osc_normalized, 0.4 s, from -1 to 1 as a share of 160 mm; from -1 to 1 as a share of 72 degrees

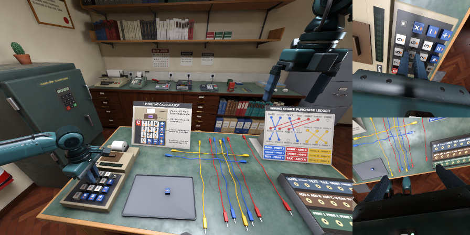R 463 -295 1197, 0 0 -100, 0 -100 0, 110. L 379 353 874, 1 -1 -100, -100 3 -1, 13. Base. Camera 119 6 1319, 86 6 -51, 7 -100 0

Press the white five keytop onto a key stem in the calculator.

[0.000, 0.000, 0.000, 0.000, 0.000, 0.000, -1.00, 0.000, 0.000, -0.068, 0.000, 0.000, 0.000, 0.76, 0.000, 0.000, 0.000]
